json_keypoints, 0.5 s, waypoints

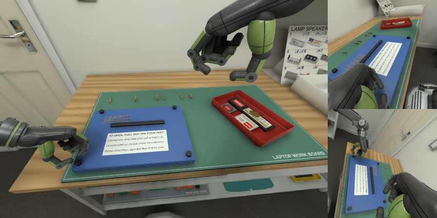R 298 -131 1081, 1 0 -100, 57 82 0, 18, tips 17 24 106, 17 70 108, 7 44 74, -10 40 66, -21 39 59. L 307 210 840, -35 -31 -89, -65 76 -1, 4, tips 18 -32 107, 19 -58 108, 6 -43 74, -10 -40 66, -21 -39 59. Base. Head -7 43. Camera 102 -9 1201, 73 -9 -68, -12 -99 0
{"right": {"points": [297.0, -130.7, 1200.8, 286.8, -146.0, 1080.7, 308.4, -115.2, 1080.8], "thumb": [16.9, 24.1, 106.2], "index": [17.4, 70.0, 107.7], "middle": [6.5, 43.5, 73.8], "ring": [-10.2, 40.3, 65.7], "little": [-21.2, 39.2, 59.3]}, "left": {"points": [348.9, 246.6, 945.9, 299.6, 218.6, 839.5, 315.0, 200.8, 839.7], "thumb": [17.8, -31.9, 106.7], "index": [18.6, -57.7, 108.2], "middle": [6.3, -43.2, 74.0], "ring": [-10.0, -40.4, 65.8], "little": [-21.3, -39.0, 59.5]}, "base": [0.0, 0.0, 0.000], "head": [-0.123, 0.752]}

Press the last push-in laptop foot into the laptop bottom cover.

{"right": {"points": [297.0, -131.0, 1200.7, 286.7, -146.1, 1080.7, 308.4, -115.1, 1080.8], "thumb": [16.9, 24.3, 106.2], "index": [17.4, 69.9, 107.8], "middle": [6.5, 43.5, 73.9], "ring": [-10.3, 40.3, 65.3], "little": [-20.8, 39.3, 59.1]}, "left": {"points": [325.0, 217.5, 957.2, 307.5, 222.6, 838.2, 312.2, 203.2, 838.3], "thumb": [17.5, -38.6, 105.8], "index": [19.5, -51.2, 108.3], "middle": [6.3, -43.3, 74.2], "ring": [-10.0, -40.4, 65.9], "little": [-21.1, -38.9, 59.7]}, "base": [0.0, 0.2, 0.000]}
